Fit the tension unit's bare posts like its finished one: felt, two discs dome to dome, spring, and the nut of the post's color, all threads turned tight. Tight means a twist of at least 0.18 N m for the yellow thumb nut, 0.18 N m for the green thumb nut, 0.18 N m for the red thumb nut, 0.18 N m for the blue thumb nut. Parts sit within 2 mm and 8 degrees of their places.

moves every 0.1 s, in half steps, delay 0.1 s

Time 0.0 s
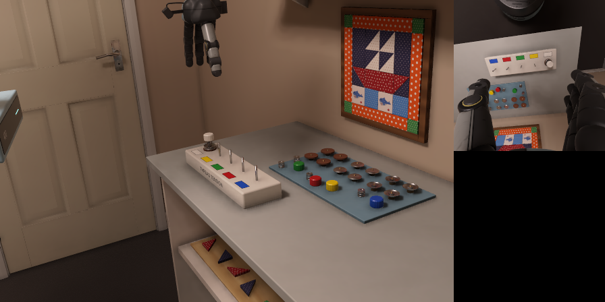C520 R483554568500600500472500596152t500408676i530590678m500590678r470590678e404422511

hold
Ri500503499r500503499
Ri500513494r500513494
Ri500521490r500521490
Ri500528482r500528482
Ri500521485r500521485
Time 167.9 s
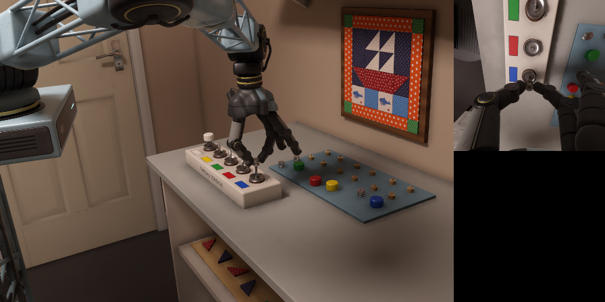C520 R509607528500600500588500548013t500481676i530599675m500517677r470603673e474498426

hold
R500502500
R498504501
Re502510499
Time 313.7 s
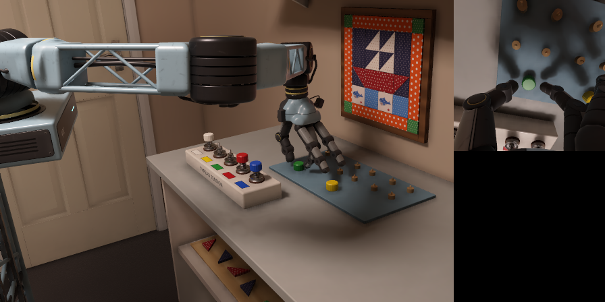C520 R540625562500600500560500420043t500465676i530624657m500532678r470625657e496539457

R500508500
R500504500
hold
hold
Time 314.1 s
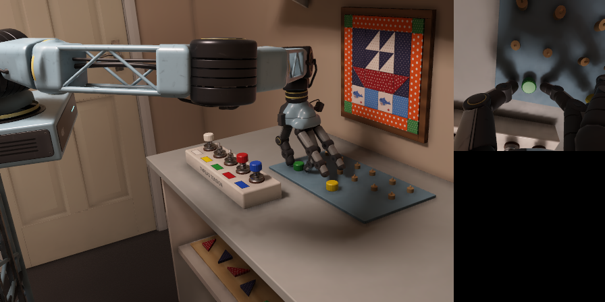C520 R540627562500600500560500420043t500465676i530624657m500532678r470625657e496539457

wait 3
Rt500503500m500497500
Rt500504500m500495500
Rt500504500
Rt500504500m500495500
Rt500504500m500495500
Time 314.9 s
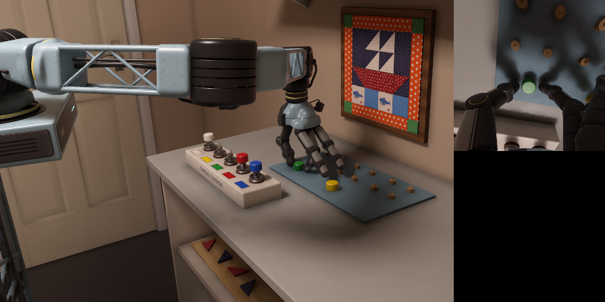C520 R540627562500600500560500420035t500469675i530624657m500528678r470625657e496539457

Rt500504500m500495500
Rt500504500m500495500
Rt500504500m500495500
Rt500501500m500498499
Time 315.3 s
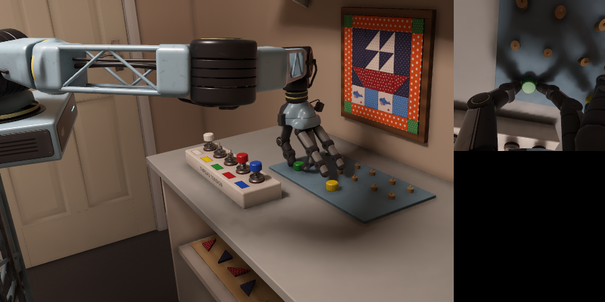C520 R540627562500600500560500420027t500472676i530624657m500523678r470625657e496539457

Rt500504499i500497503m500493497r500497503
Rt500507497i500493506m500488495r500493506
Rt500509497m500486495
R500490500t500509497i500492506m500486496r500492506
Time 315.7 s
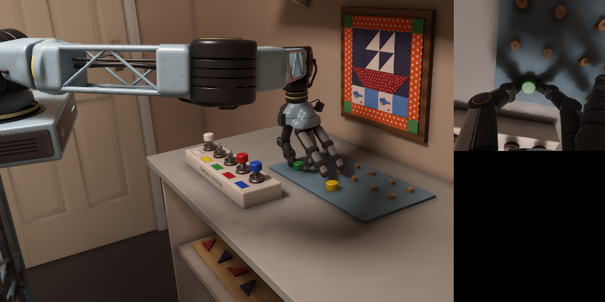C520 R540627562500600500560500420025t500473675i530621661m500522677r470621660e496539457

R500470500i500492506r500492506
R499440498i500492506r500492506e501468496
R498414501i500492505r500492505e498456494
R491408499500482500500i500492505r500492505e498456494
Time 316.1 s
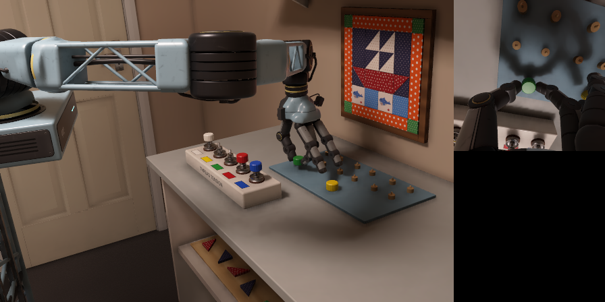C520 R540618562500600500560500420024t500474675i530612667m500521678r470612667e496533456

R477426500500452500500i500492505r500492505e495460491
R468454499498430501500i500492505r500492505e494472489
R466474499498418501500i500493504r500492504e496490489
R468482501500414500500e496494489
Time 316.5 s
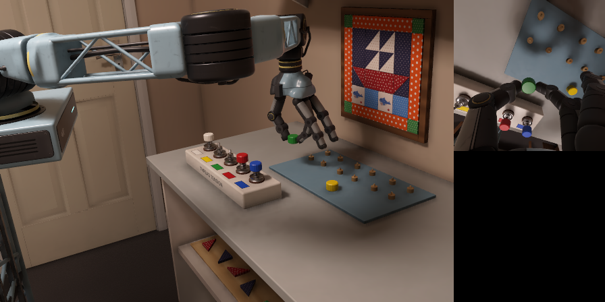C520 R535605562501600500585499447024t500474675i530602673m500521678r470602673e495527454

R470492498501414502500e496500489
R471496497499414503500i500498501r500496502e496506489
R474492499498414501500e497502491
R474498499498416501500e497502492
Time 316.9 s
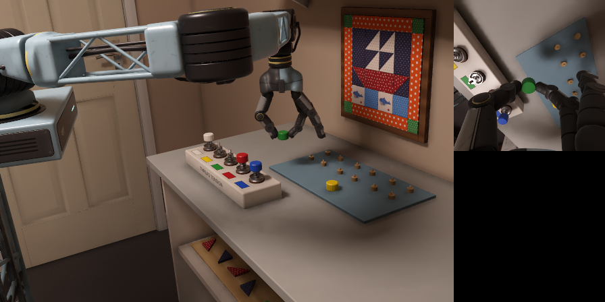C520 R529603562500600500600500508024t500474675i530599675m500521678r470597675e494527451

R477500500501416502500e497502492
R478498499501416502500e497502492
R478498499500416500500e497504492
R478500499500416500500e498504494
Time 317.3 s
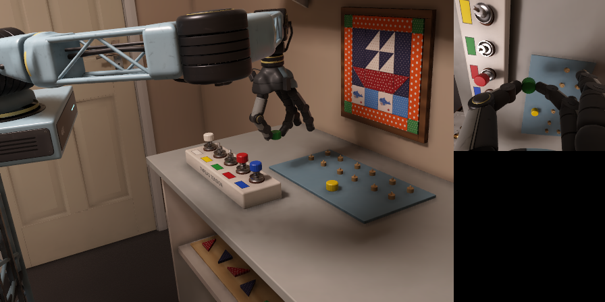C520 R524602561500600500576500565024t500474675i530598675m500521678r470595677e493527450

R478500499498416501500e499502496
R478498499498416501500e499500496
R478500499500416500500e497506492
R480498499500416500500e497504492
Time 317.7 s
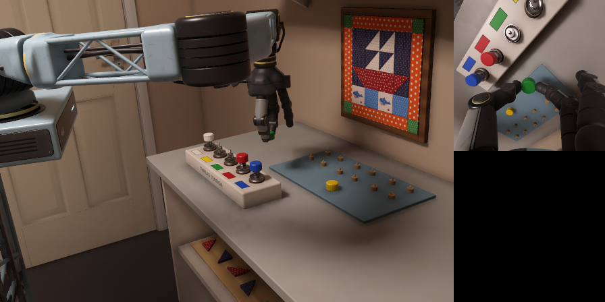C520 R519602561500600500524500597024t500474675i530598675m500521678r470595677e493528449

R478500499500416500500e498504494
R479500501498416501500e499500498
R478498499498416501500e499500496
R478498499500416500500e498504494
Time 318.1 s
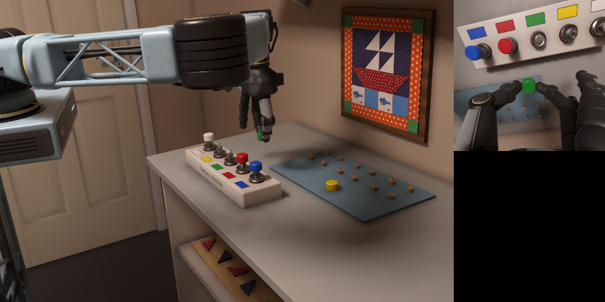C520 R515602561500600500463500593024t500474675i530598675m500521678r470595677e492529448

R480498499500416500500e497502492
R478500499500414500500e498504494
R478500499498414501500e499502498
R478498499498416501500e500500500
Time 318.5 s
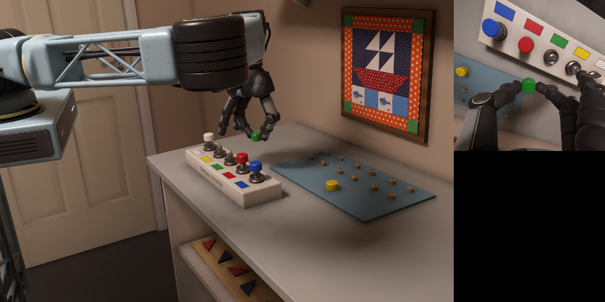C520 R510602561500600500416500554024t500474675i530598675m500521678r470595677e492529447

R478500499500416500500e498504494
R477500500500416500500e498502494
R476500498500416500500e498504494
R474500499498414501500e499502498
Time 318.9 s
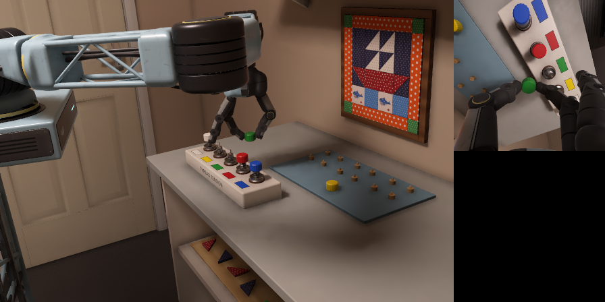C520 R506602561500600500400500495024t500474675i530598675m500521678r470595677e492530446

R476500498500414500500e498502494
R472502499500414500500e497504497
R470500500500414500500e498500494
R468506499499416503500e499506498
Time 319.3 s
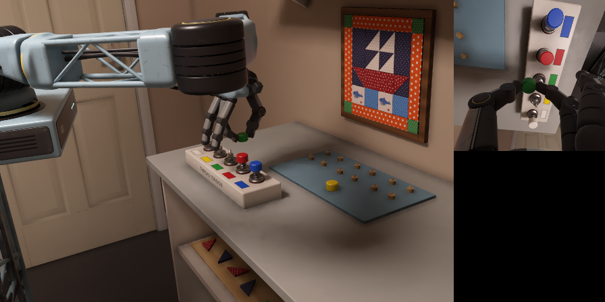C520 R500602560501600500423500436024t500474675i530598675m500521678r470595677e491531445

R468506499498418501500e500502500
R470514498500434500500e499512498
R479516501500460500500
R491512499501480502500
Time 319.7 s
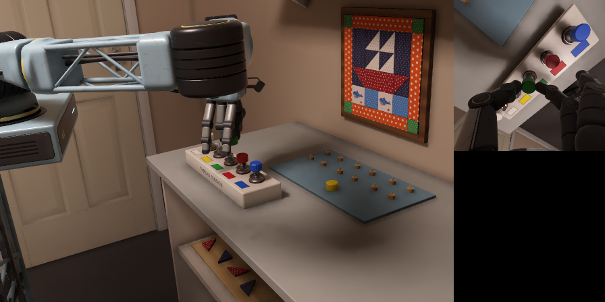C520 R494604560501600500466500406024t500474675i530598675m500521678r470595677e491532445

R496512499
hold
hold
R498500501
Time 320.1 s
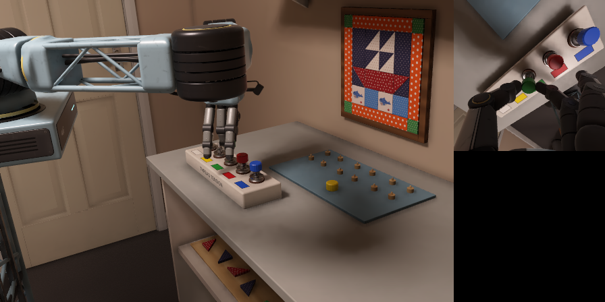C520 R493606560500600500471500404024t500474675i530598675m500521678r470595677e491532445

hold
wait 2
R500502500499498498500
R500504500
R498506501500500500500
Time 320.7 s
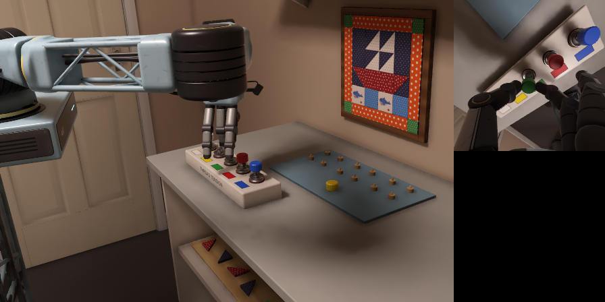C520 R493606560500600500472500404024t500474675i530598675m500521678r470595677e491532445

R498506501
R500504500
R500504500
hold
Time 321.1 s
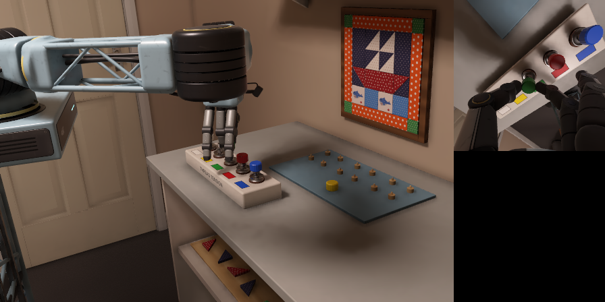C520 R493607560500600500471500404024t500474675i530598675m500521678r470595677e491533445

R500502500
R500502500
hold
R500502500
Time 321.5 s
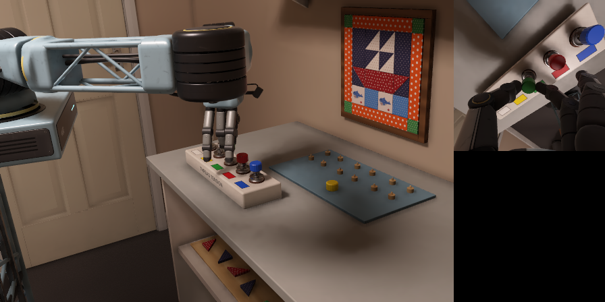C520 R493608560500600500471500404024t500474675i530598675m500521678r470595677e491533445

R500502500
R500506500
R500508500e500510500
R500508500e503512501
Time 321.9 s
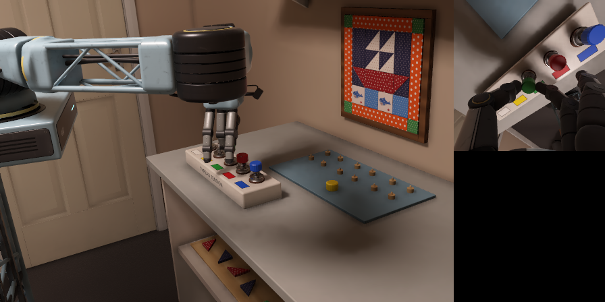C520 R493609560500600500471500404024t500474675i530598675m500521678r470595677e491534445

hold
hold
hold
R498500501500516500500
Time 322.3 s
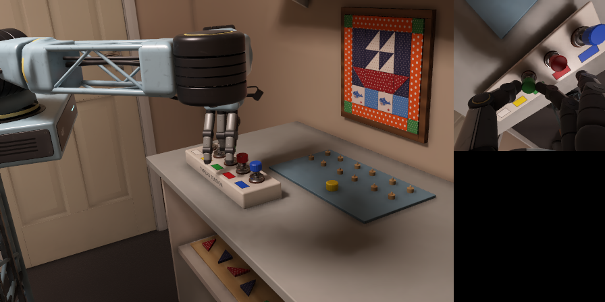C520 R493610560500600500471500404024t500474675i530598675m500521678r470595677e491535445

R498500501500534500500e500506500
R500500500500556500500
R500500500502572499500e499504496
R498500501500580500500e500506500
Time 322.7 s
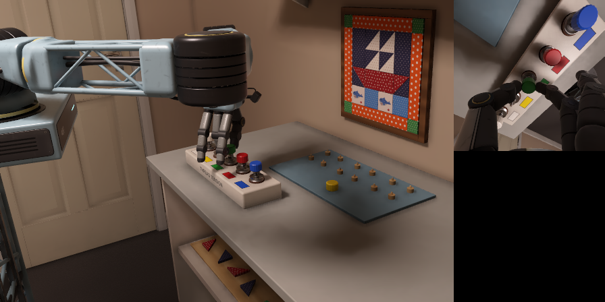C520 R493610560500600500438500421024t500474675i530598675m500521678r470595677e491535445

R500500500500582500500e500508500
R500502500500582500500e500504500
R500500500500582500500e500506500
R500500500500582500500e500508500
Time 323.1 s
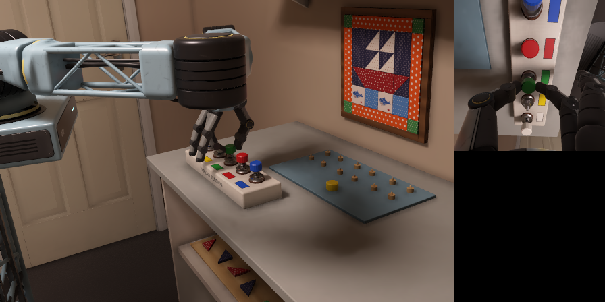C520 R492610561500600500405500470024t500473675i530598675m500521678r470595677e491536445

R500500500500582500500e499510498
R499500498500582500500
R499500498500582500500e499504498
R499500498500582500500e499508496
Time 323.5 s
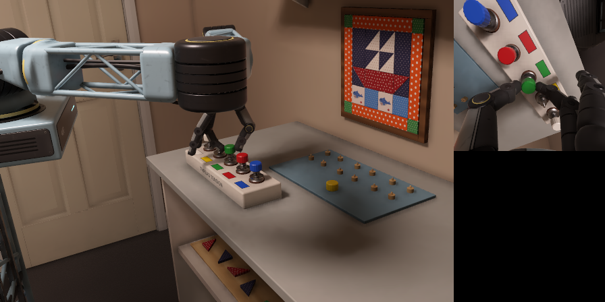C520 R492610561500600500405500530024t500473675i530598675m500521678r470595677e491537445

R501500497500582500500e499508496
R501500497500582500500e499504498
R499500498500582500500e499506498
R499500498500582500500e499508498
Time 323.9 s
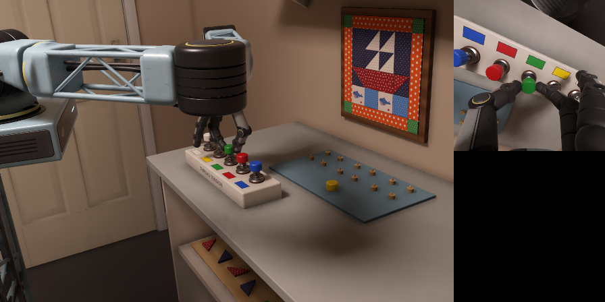C520 R493610561500600500438500579024t500474675i530598675m500521678r470595677e491539445

R499500498500582500500e499508503
R499500496500582500500e498510501
R499500496500582500500e499508503
R499500496500582500500e499506498
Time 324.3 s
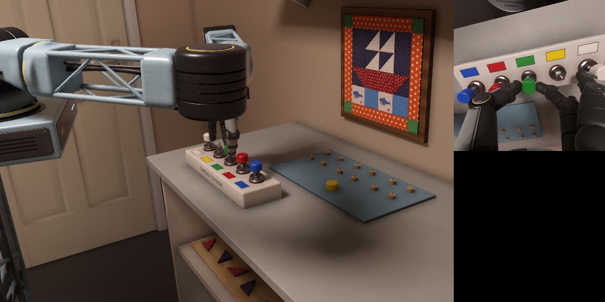C520 R493610561500600500487500599024t500474675i530598675m500522678r470595677e491540445

R499500498500582500500e499506498
R499500498500582500500e499508498
R499500498498582501500e501508502
R497500499498582501500e501512502
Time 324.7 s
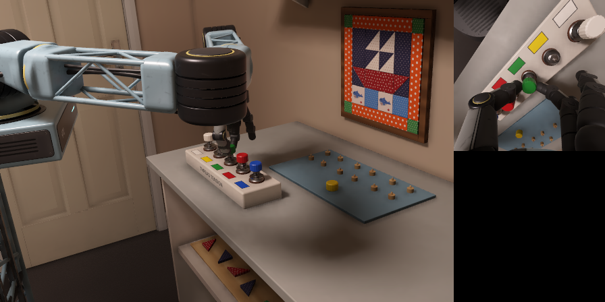C520 R493610561500600500552500585024t500475675i530598675m500522678r470595677e491542445

R497500499500582500500
R497500497500582500500e499508496
R497500497500582500500e499510496
R497500499500582500500e499512498
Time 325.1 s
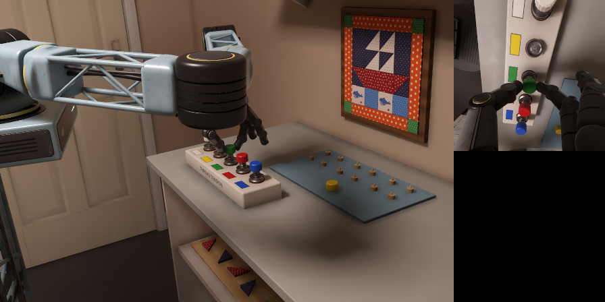C520 R493610561501600500591500541024t500475675i530598675m500523678r470595677e491544445

R497500499500582500500e499510498
R497500499501582502500e498512501
R497500499501582502500e498512501
R497500499500582500500e499514503
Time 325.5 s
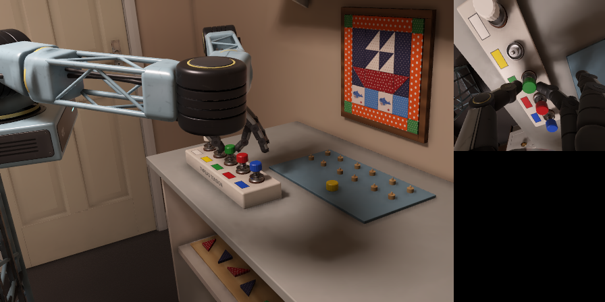C520 R493610560500600500598500481024t500475675i530598675m500522678r470595677e491547445

R497500499500582500500t500506498i500499500m500484494
R497500499500582500500e499510498
R497500499501582502500e498514501
R497500499501582502500t500507498i500498501m500485495e498514501
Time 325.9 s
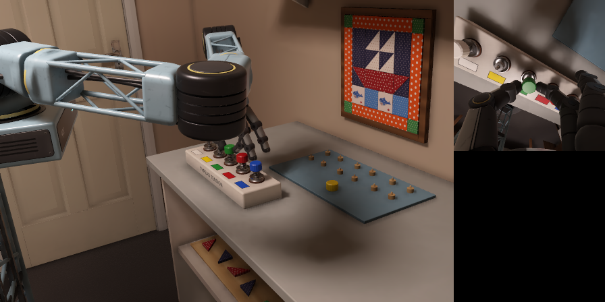C520 R493610560500600500570500429024t500474675i530597676m500522678r470595677e490549445

R497500499500576500500e499512503
R497500499500548500500
R498500501500518500500
hold
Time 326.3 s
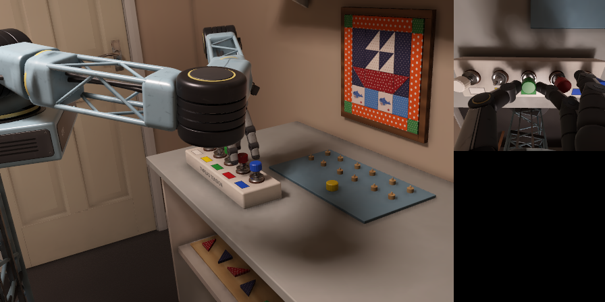C520 R493610560500600500539500408024t500474675i530595676m500521678r470595677e490551445

hold
R498500501500496500500t500506498m500490496
R498500501500490500500t500502499m500496499
R498500501500474500500t500499500m500501500e501498502
